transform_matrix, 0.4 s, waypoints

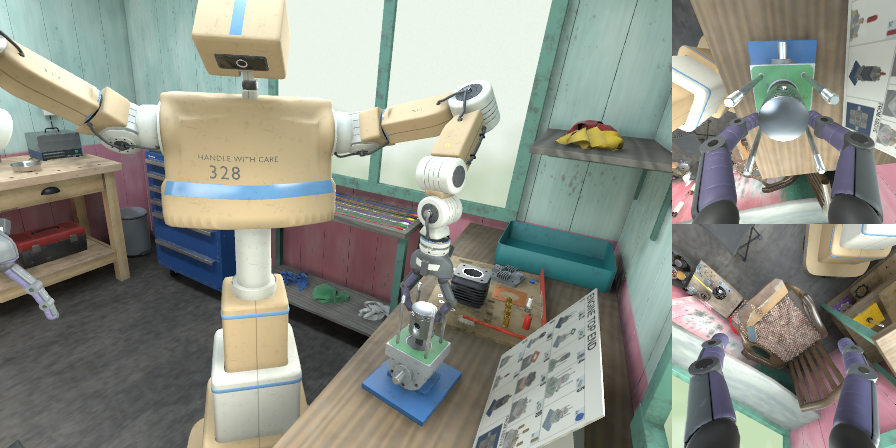R 372 -415 1127, 0 0 -100, 0 100 0, 126, tips 0 -74 146, 0 74 147. L 353 354 1044, 0 1 -100, 80 60 0, 50, tips 0 33 146, 0 -33 146. Base. Camera 1006 -35 1519, -90 24 -36, 24 97 6
right matrix: -1.000 0.001 -0.002 0.372 0.001 1.000 0.001 -0.415 0.002 0.001 -1.000 1.127; gripper: 0.126; thumb: 0.000 -0.074 0.146; index: 0.000 0.074 0.147
left matrix: -0.600 0.800 -0.002 0.353 0.800 0.600 0.010 0.354 0.010 0.004 -1.000 1.044; gripper: 0.050; thumb: 0.000 0.033 0.146; index: 0.000 -0.033 0.146
base: 0.000 0.000 0.000

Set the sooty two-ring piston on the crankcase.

right matrix: -1.000 0.001 -0.003 0.372 0.001 1.000 0.000 -0.415 0.003 0.000 -1.000 1.127
left matrix: -0.600 0.800 -0.001 0.352 0.800 0.600 0.010 0.353 0.009 0.005 -1.000 1.044; thumb: 0.000 0.035 0.146; index: 0.000 -0.035 0.146
